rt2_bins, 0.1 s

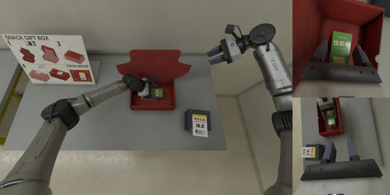R 596 -300 280, 0 74 -67, 100 0 0, 34. L 516 -44 71, 0 -70 -72, -100 0 0, 71. Head 0 69. Camera 216 0 751, 36 0 -93, 0 -100 0

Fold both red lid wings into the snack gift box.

0 128 128 128 128 128 128 164 128 134 142 128 130 130 161 128 128
